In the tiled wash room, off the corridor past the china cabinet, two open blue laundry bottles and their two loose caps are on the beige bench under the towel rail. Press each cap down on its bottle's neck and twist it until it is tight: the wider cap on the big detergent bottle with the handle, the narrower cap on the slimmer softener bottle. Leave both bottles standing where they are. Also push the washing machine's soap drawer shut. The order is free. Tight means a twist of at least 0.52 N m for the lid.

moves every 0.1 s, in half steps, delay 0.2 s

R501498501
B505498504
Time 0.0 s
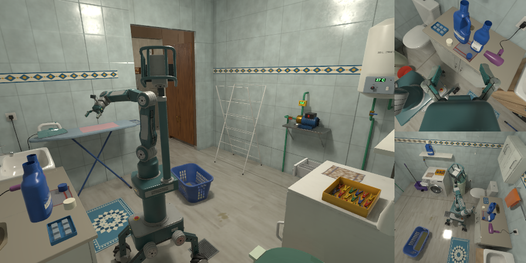C516 R331568588477553418403489520070

B516494515
B531488528
B543484538
B549482542
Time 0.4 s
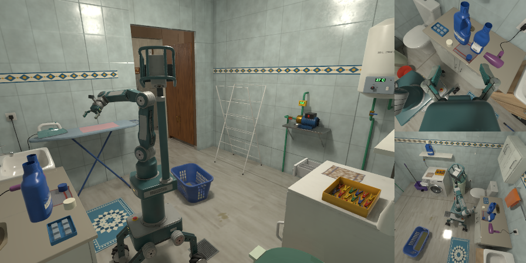C516 R326568583480553418402488516070

R497498503 B548482542
B541485536
B527491525
B512497512
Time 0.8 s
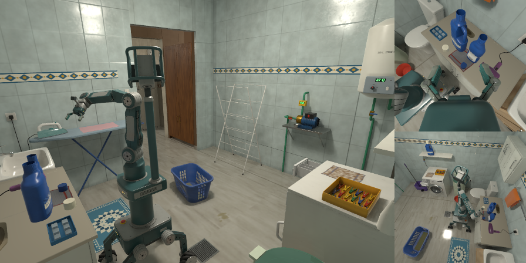C516 R306568569490553416401489504070

hold
hold
hold
hold
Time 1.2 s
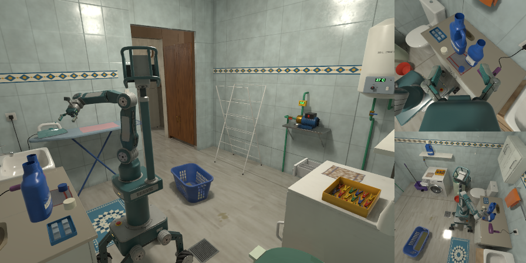C516 R304568565492553416401488502070

hold
hold
hold
hold
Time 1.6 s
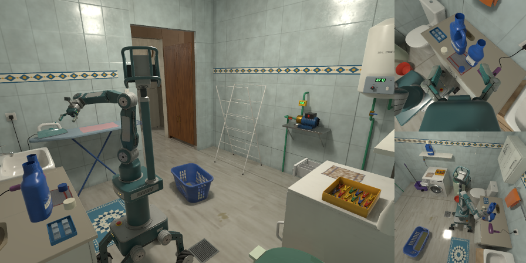C516 R304568565492553416401489502070

hold
R502512496506494503500
R503532489512484508500
R505562476521472514500
R508586468527460521500
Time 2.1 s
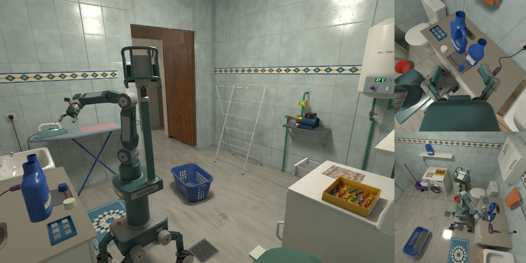C516 R304572564495557418401486496070

R518602467531448525500
R528604472533442527500
R539604475531436528500
R546602474530432530500
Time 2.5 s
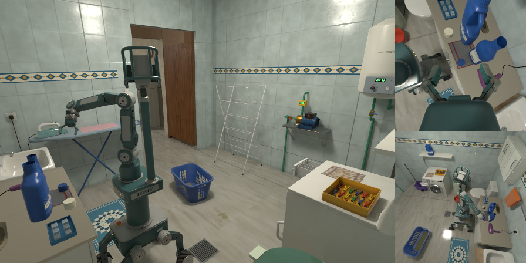C516 R308593557510574433413474458070

R551596472528430531500
R551592470525426534500
R548586461521422532500
R545582451519422529500
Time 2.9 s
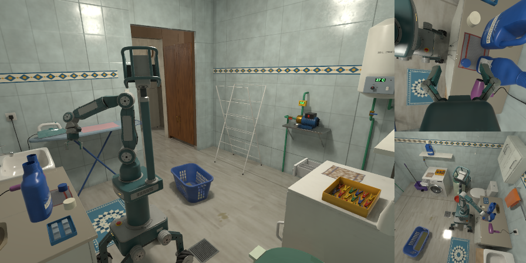C516 R318615550520589459454472416070

R537576436517422528500
R530570423514422528500
R525564415512422525500
R520560409509426522500
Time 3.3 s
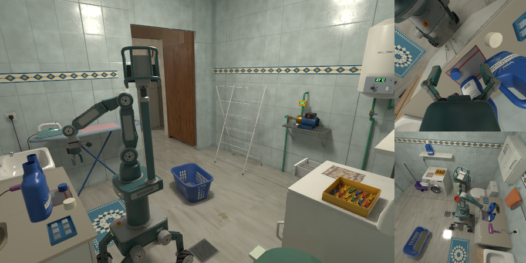C516 R327632537517597483515481403070

R511552403505430520500
R507544398503434519500
R504538404504442516500
R502532419505452512500
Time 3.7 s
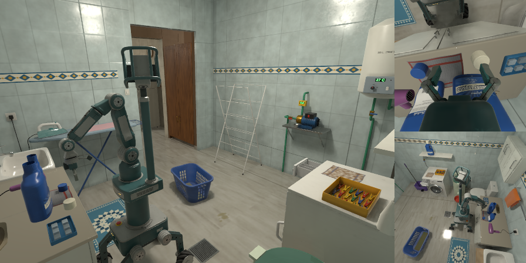C516 R330645516507600496565493424070

R501522442504466507500
R500512465501478504500
hold
R499498499499498501500
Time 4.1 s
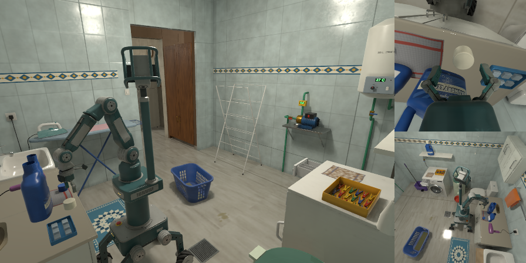C516 R331651502501600501584500446070

hold
hold
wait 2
R500496506
R500494506
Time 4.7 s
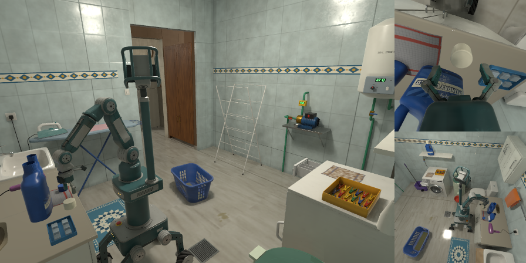C516 R331651502500600500584500446070

hold
R500496503
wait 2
R497506497
R495518491
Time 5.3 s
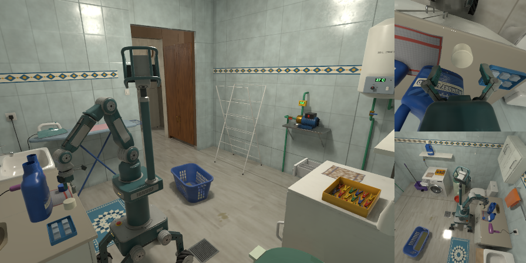C516 R330650502500600500584500446070

R494530484
R492538483
R493546487
R497546494
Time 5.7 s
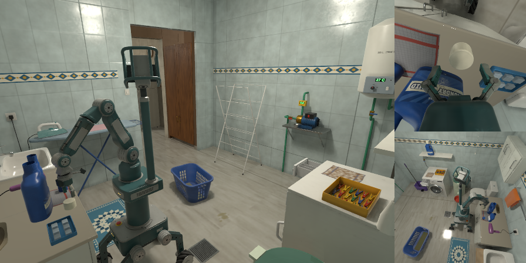C516 R329657499500600500584500446070

R500542500
R500534503
R500522503
R500512503
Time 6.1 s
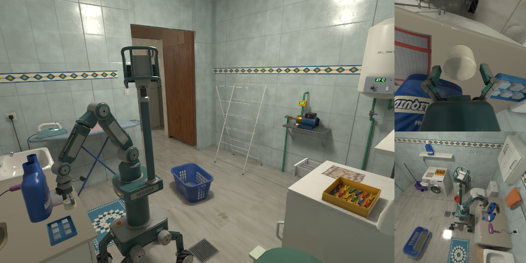C516 R329667498500600500584500446070

hold
hold
R500498503500500500460
R500498503500500500460
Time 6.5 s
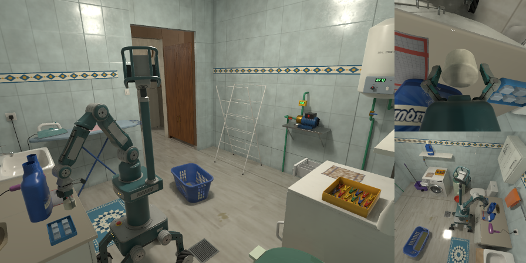C516 R329669498500600500584500446070

R500496503500500500460
R500496503500500500460
R500498503499500499490
R501498501499500499490
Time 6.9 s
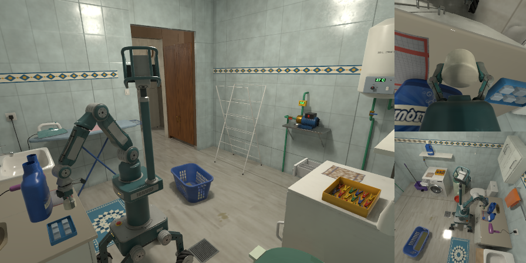C516 R329669498500600500584500446057

R503498503500500500490
hold
R500498503
hold
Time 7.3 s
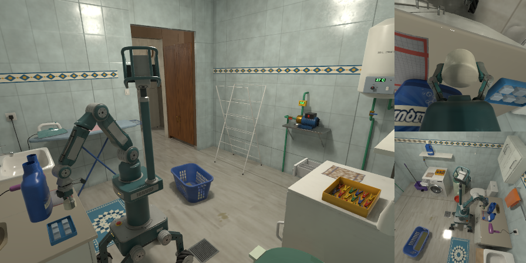C516 R329669498500600500584500446056

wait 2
R504482507500496500500
R508462514500488500500
R512430522499474501500
R514404525500460500500
R512388522500444500500
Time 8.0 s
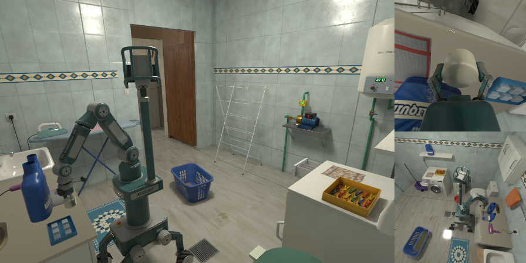C516 R330664499500600500588500452056

R508382514501430499500
R504378510501422499500
R504378510501420499500
R504378510500422500500
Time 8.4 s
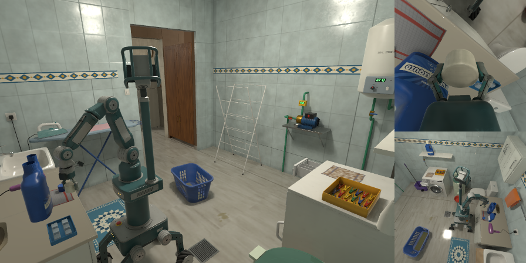C516 R332640503500600500600500494056

R504378510500422500500
R504378510501420499500
R501378507501420499500
R487386498501414499500
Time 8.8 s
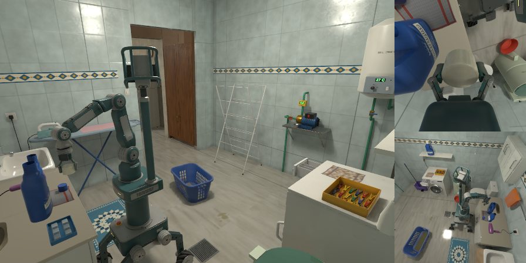C516 R333614505499600499586501550056

R469398487501406499500
R439434466501404499500
R416468450500410500500
R410492444500420500500
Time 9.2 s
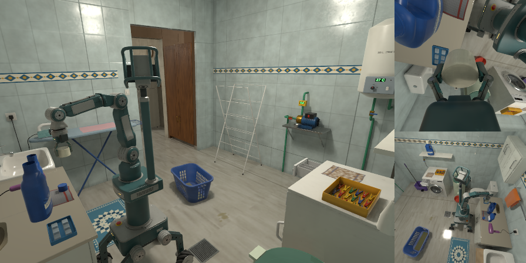C516 R329592503500600500538500593056

R420500451500436500500
R441502465500454500500
R464500481499472501500
R485498492499486501500
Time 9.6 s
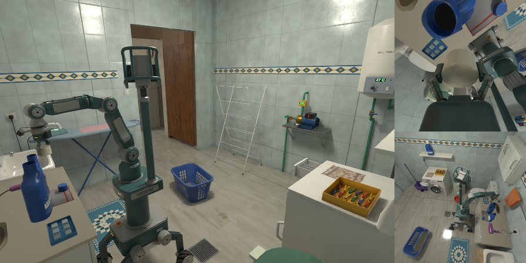C516 R312590492500600501485499599056

hold
hold
hold
R483498496
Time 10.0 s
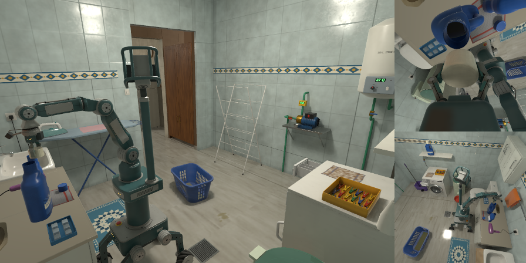C516 R309591490500600500475500597056

R466502490
R459508488499500499500
R464510490
R475514493
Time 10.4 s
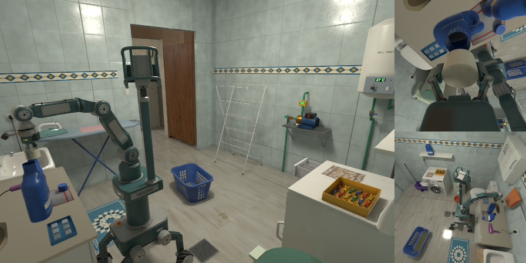C516 R303592488500600500475500597056

R487516498
R496516504
R498516504
R500518503
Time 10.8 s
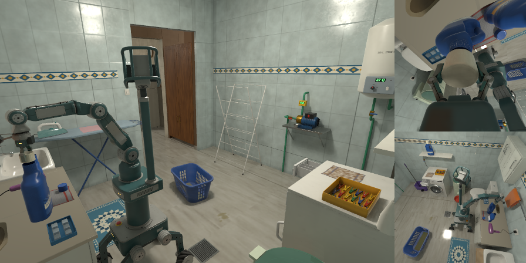C516 R299596486500600500475500597056

R501520501
R500524503
R501528504
R501530504
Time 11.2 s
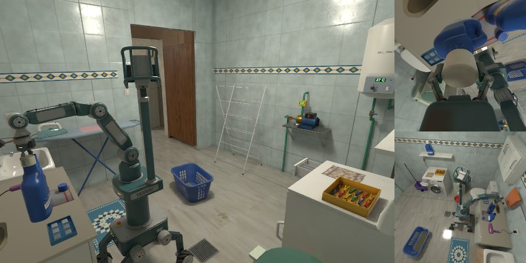C516 R299601486500600500475500597056

R500526503
R500514503
hold
hold
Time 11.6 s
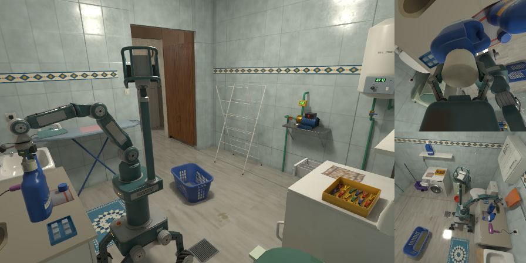C516 R299606486500600500476500597056

R500512503
R500524503
R501538501501500499500
R501548504504500496500
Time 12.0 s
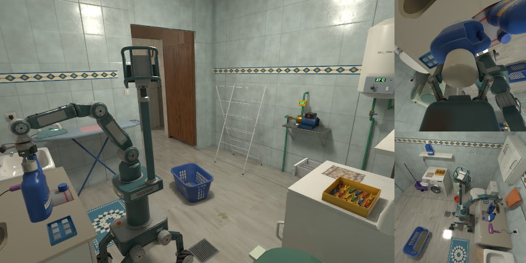C516 R299607486500600499475501597057

R501548504
R501538504
hold
R500536503
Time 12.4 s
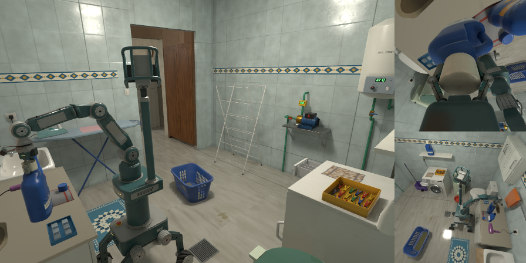C516 R299610486500600499475501597056

hold
hold
R500536503503518497500
R501536501504540499500
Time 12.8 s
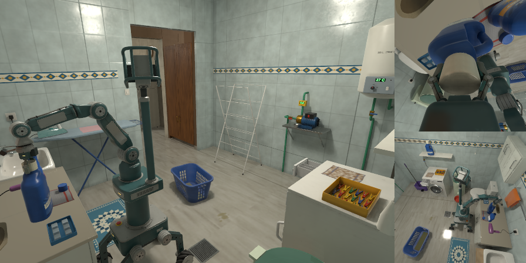C516 R299610486500600499475501597056

R501536501504570499500
R500536503504596499500
R500536503504610499500
R500536503506614497500
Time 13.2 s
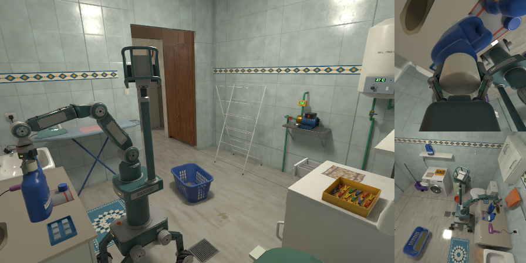C516 R299610486500600499522501597056

R499536501506614497500
R500536503506612497500
R500536503506612497500
R500536503506612497500
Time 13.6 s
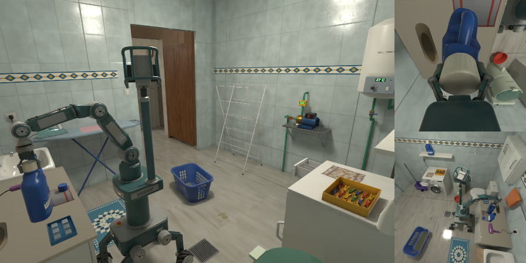C516 R299610486500600499587501550056

R500536503504612496500
R500536503504612496500
R500536503504612496500
R500536503504614496500
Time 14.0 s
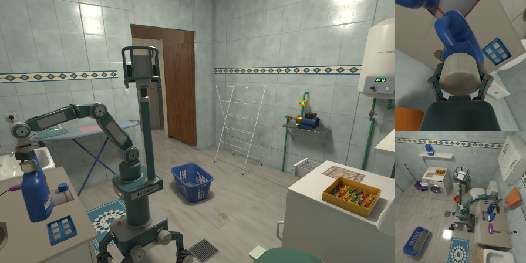C516 R299610486499600499596501470056

R501538504504614496500
R501540504504612496500
R501540504504612496500
R501542504504612496500
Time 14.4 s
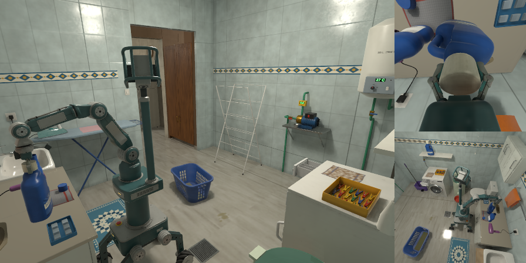C516 R299610486499600500543500410056

R500544506504614496500
R500546506504614496500
R501546504503612497500
R501546504503612497500
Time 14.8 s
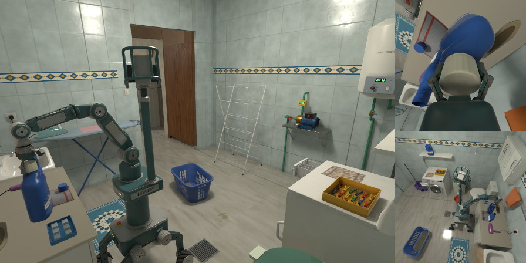C516 R299610486499600500463500407056

R501548504504608496500
R501550504504600496500
R501548504504584496500
R501546504504566496500
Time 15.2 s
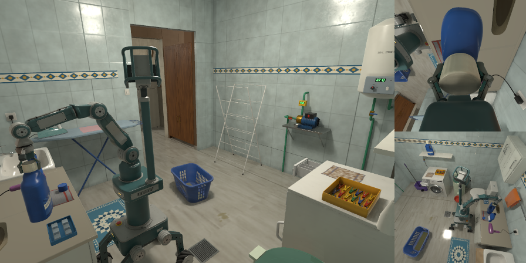C516 R299610487500600500409500459056

R500546503504540496500
hold
R500546503503508494500
hold
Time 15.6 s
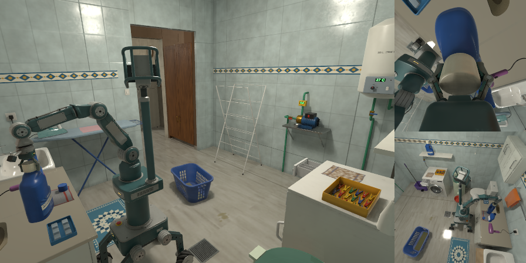C516 R299611487500600500401500487056

hold
R500528503502502496500
R500512503500500497515
R501502504499500499500
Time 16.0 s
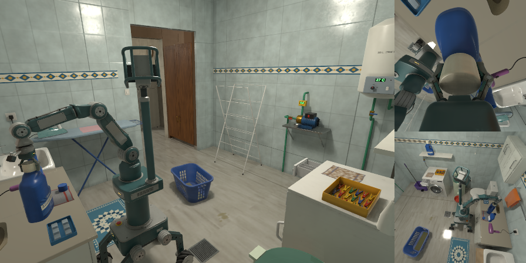C516 R299611487500600500401500488056

R500490503
R500482503
R500486503
hold
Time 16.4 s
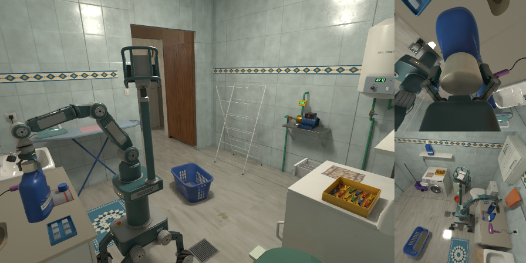C516 R299610487500600500401500488070

hold
hold
R501480504
R500458506
R500430511499494501500
